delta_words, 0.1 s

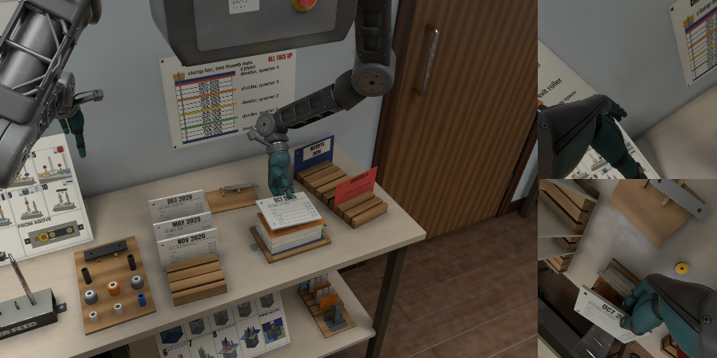R 53 815 971, 39 8 -92, -18 98 0, 1, tips 15 39 124, 24 55 125, 6 54 124, -10 43 56. L -464 620 955, 0 100 0, 39 0 -92, 96, tips 15 12 123, 21 -106 124, 4 -106 125, -13 -107 122. Base. Camera 915, 0 61 79, 100 0 0

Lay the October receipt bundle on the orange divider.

R right 3 up 1 near 1 tipnear 1 tipright 5 close 1t502523490i497489496m500493497r500500500 L right 1 B500500500
